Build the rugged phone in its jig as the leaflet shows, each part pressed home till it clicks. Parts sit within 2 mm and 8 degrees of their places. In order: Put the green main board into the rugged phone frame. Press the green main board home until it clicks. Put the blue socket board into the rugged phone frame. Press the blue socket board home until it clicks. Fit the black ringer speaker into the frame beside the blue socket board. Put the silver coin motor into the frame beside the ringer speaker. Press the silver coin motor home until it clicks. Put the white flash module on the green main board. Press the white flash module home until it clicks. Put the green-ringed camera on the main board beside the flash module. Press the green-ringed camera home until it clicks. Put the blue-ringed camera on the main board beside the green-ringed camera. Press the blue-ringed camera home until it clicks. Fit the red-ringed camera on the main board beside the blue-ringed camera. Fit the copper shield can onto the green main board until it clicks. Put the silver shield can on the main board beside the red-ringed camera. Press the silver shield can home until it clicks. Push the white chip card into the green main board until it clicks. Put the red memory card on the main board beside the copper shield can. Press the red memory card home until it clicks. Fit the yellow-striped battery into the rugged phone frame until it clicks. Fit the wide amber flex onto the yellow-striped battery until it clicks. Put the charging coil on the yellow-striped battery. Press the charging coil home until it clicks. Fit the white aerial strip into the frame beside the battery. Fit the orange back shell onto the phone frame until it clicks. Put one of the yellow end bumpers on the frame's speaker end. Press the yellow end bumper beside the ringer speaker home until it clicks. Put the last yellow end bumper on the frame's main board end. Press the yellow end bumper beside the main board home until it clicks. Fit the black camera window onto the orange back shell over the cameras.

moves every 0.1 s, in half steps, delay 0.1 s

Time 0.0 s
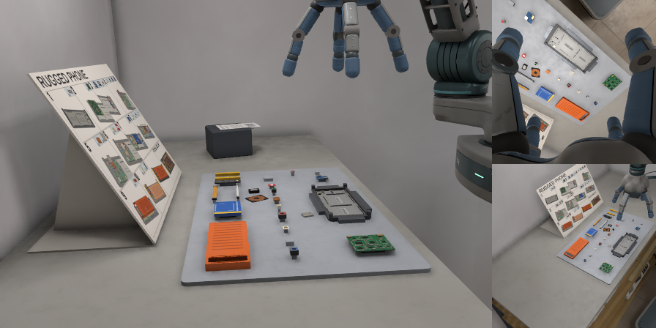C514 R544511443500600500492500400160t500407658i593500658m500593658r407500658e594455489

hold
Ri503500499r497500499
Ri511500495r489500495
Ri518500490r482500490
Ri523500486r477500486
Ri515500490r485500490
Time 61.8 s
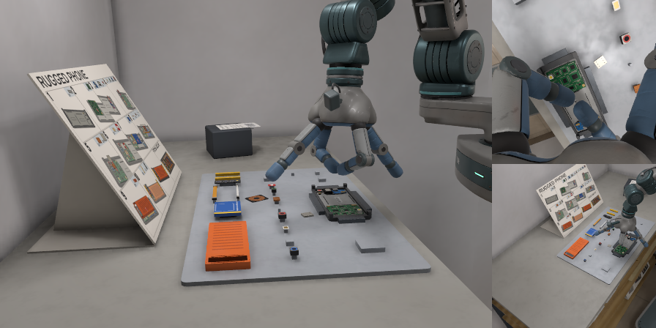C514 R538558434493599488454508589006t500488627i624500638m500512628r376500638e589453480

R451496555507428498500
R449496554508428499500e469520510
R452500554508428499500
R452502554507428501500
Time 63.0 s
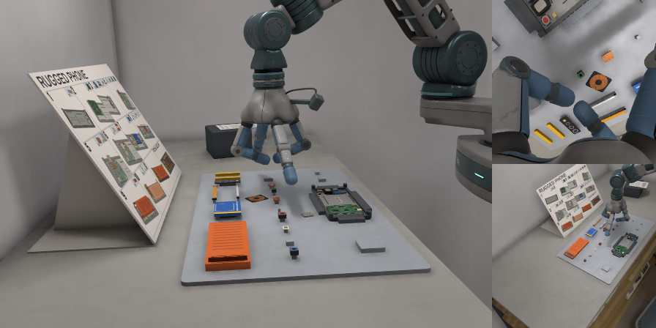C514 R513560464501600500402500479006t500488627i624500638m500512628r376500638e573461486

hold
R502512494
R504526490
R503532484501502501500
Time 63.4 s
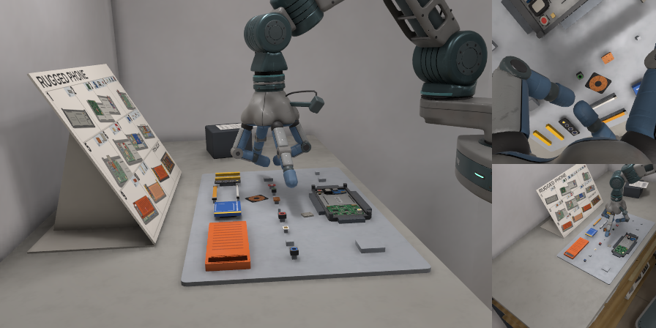C514 R513561463500600500402500479006t500488627i624500638m500512628r376500638e572462486

R505532483
R504530490
R503530497
R500524500
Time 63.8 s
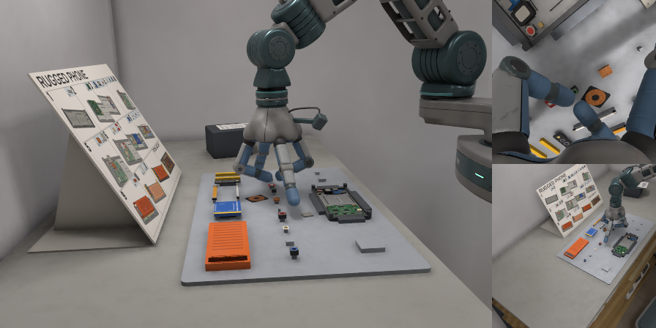C514 R514569460500600501402500480006t500488627i624500638m500512628r376500638e570464483

R500516500
R500510500
hold
R500502500
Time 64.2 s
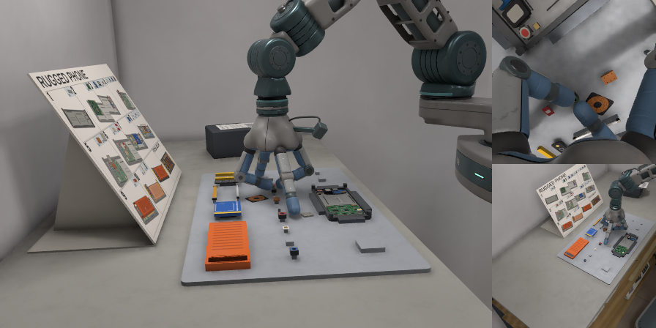C514 R514572460500600500402500480006t500488627i624500638m500512628r376500638e569465482

hold
R500500500
hold
Rt500505500m500495500
hold
Rt500505500m500495500
Rt500501499m500498498
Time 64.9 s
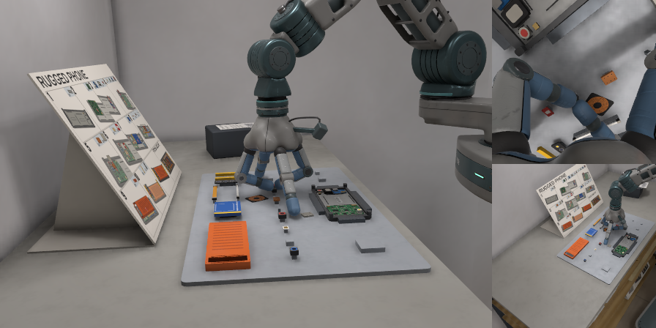C514 R514572460500600500402500480001t500491628i624500638m500510629r376500638e569465482

Rt500502496i497500503m500496495r501500501
Rt500503495i493500506m500494493r505500504
Rr507500506
Ri493500505r507500506
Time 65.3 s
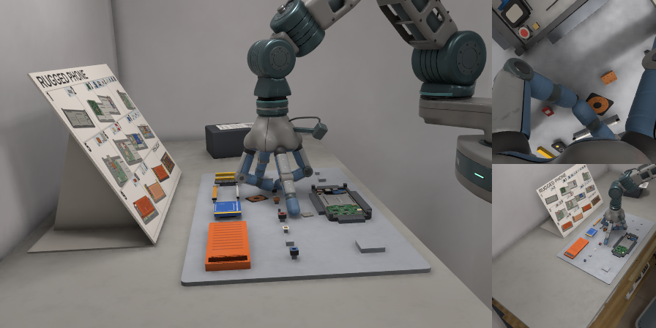C514 R514572460500600500402500480001t500491628i622500640m500510628r377500640e569466482

Ri493500505r507500505
Ri493500505r507500505
hold
Rt500503498i505500496r495500496
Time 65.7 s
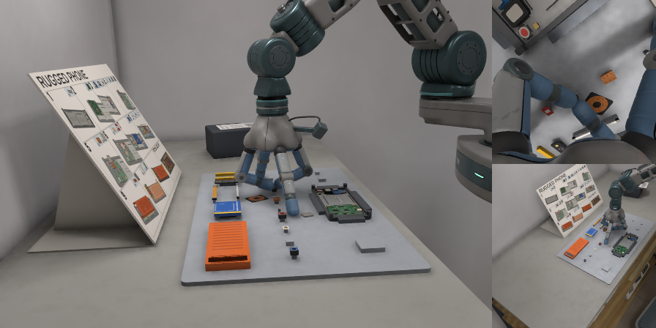C514 R514572460500600500402500479001t500491627i618500643m500510628r382500643e569465482

Rr495500496
Rr495500496
Ri505500496r495500496
Ri503500497r496500496
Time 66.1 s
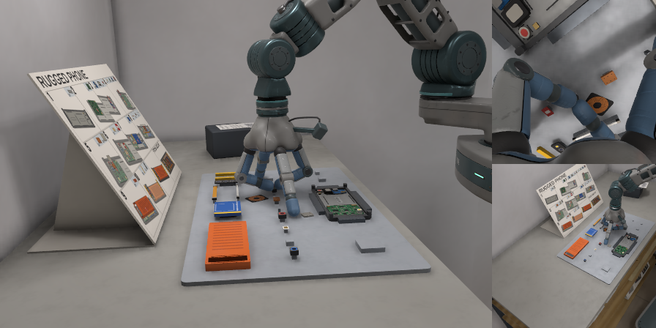C514 R514572460500600500402500479001t500491628i622500640m500510628r378500640e568466482

hold
Ri502500498
hold
hold
hold
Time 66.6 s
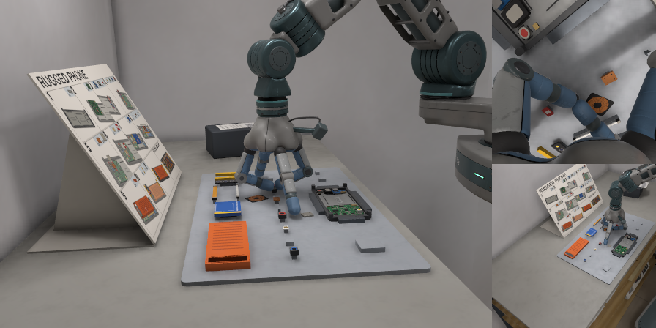C514 R514572460500600500402500480001t500491628i626500636m500510628r375500637e568466482

R500490500
R500478500
R500464500
R501458499500498500500e519490509
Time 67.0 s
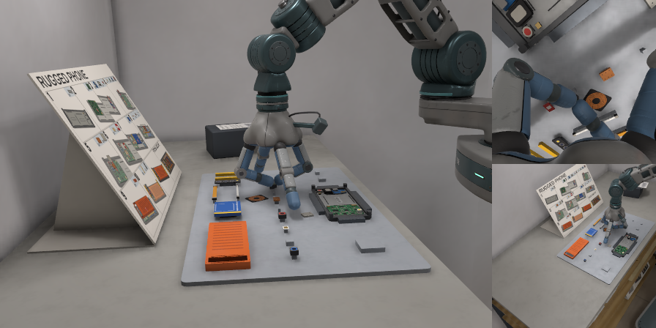C514 R514569460500600500402500480001t500491628i626500636m500510628r375500637e569465483

R508466491500490500500
R517478483500480500500
R529486467500460500500
R541488456501444499500
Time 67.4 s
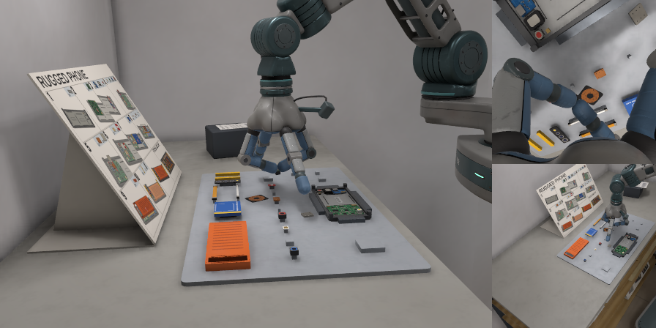C514 R516563457499600500405499469001t500491628i626500636m500510628r375500637e573462483

R551490449501436499500
R552494447500434500500
R552496447500434500500
R552498447500434497500
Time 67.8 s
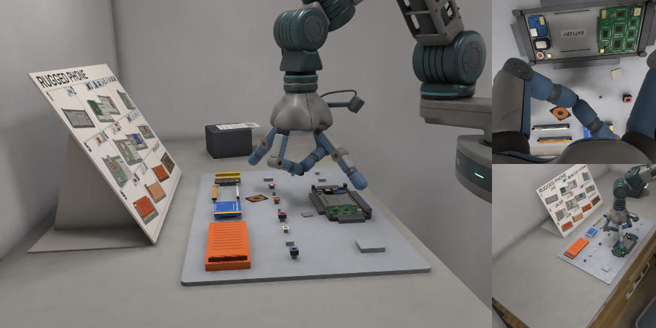C514 R527561447499600500430500429001t500491628i626500636m500510628r375500637e579459480

R551500446500434497500
R551504446500434500500
R551508449500436500500
R547510453500440500500
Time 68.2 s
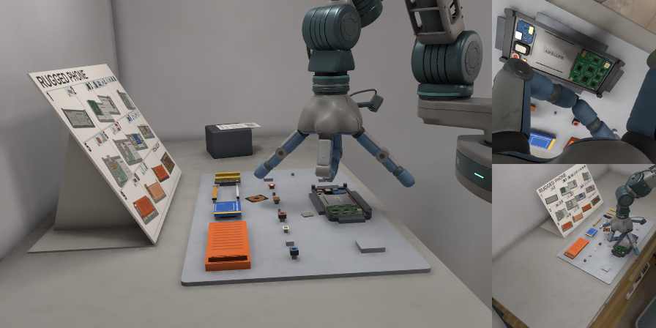C514 R538561435499600500473500404001t500491628i626500636m500510628r375500637e583457476

R535512464500454500500
R524512476500470500500
R512508489500486497500e501506496
Re501508501
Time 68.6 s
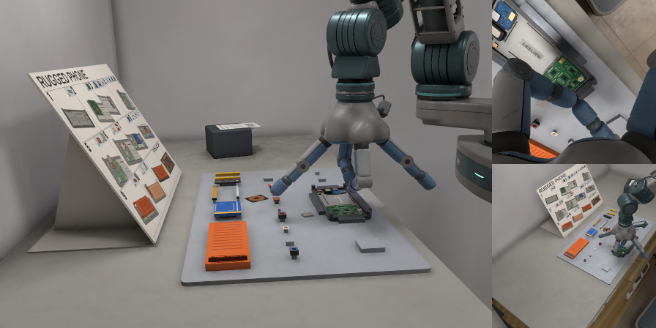C514 R545564428499600500503500400001t500491628i626500636m500510628r375500637e585457471

R499500501500500500500
hold
R500500500
R500502500499502501500
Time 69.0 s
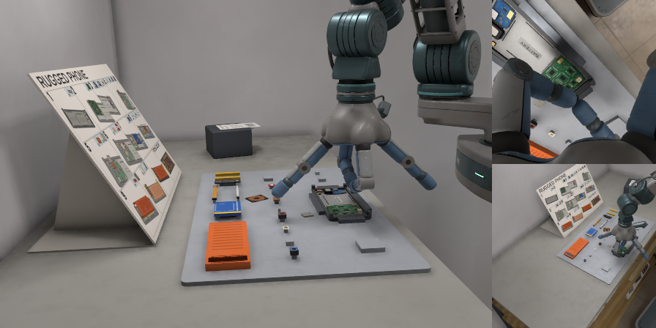C514 R545564428500600500504500400001t500491628i626500636m500510628r375500637e585458471

R500514500498502511500
R500526500500500521500
R500530500501500520500
R499528501499500513500
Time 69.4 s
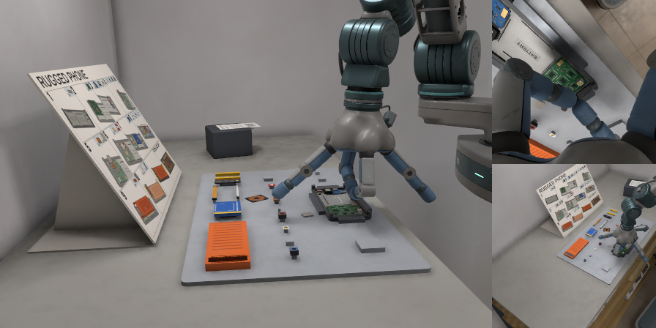C514 R545568428490600500503500400001t500491628i626500636m500510628r375500637e587458471

R499524501
R501516501
R501510499
hold
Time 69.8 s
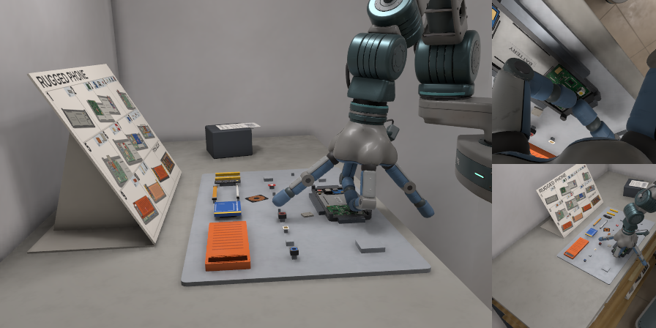C514 R545572428486599500503500400001t500491628i626500636m500510628r375500637e588459469

R500502500
hold
hold
Rt500502499m500497497
Rt500500499m500500501
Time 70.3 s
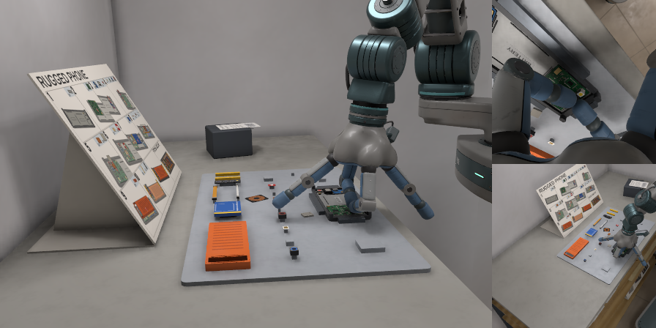C514 R544573428486599500503500400001t500491628i626500636m500510628r375500637e587459469

Rt500498500m500502500
Rt500496500m500504500
hold
Rt500498500i499500501m500502499r501500501
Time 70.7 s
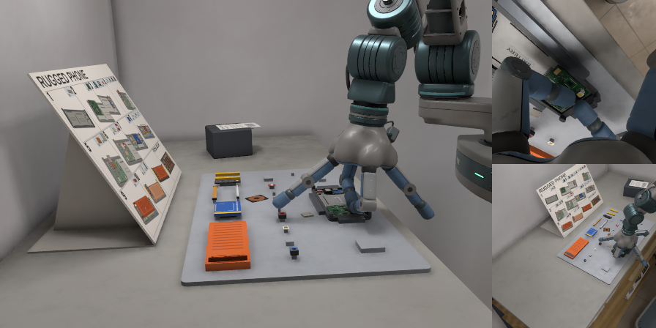C514 R545573428487599500503500400004t500489628i626500636m500512628r375500637e587459469

Ri498500502
hold
R500498500m500499500
R500492500
R498488496496500502500
R498490487489500501500
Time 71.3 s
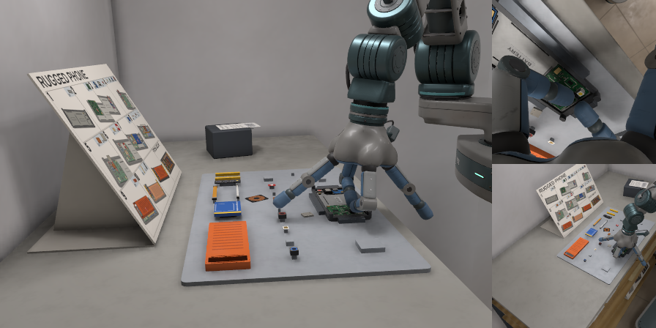C514 R545572428486599500503500400008t500487628i625500638m500513628r375500638e588459469

R499496483487500499500
R499502486487500499500
R499504489490498499500
R498506496
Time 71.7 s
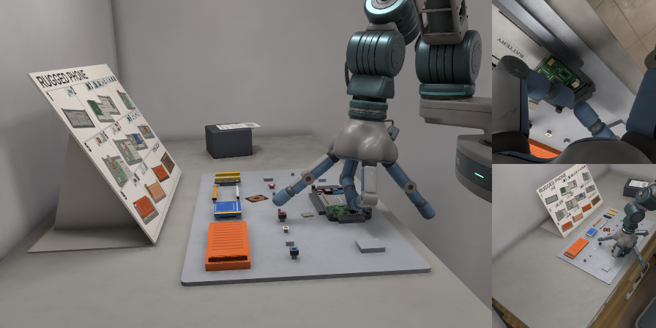C514 R544571425486599492503492400007t500487628i624500638m500513628r375500638e588458471

R499508499
R500510500
R501508501
R501510501
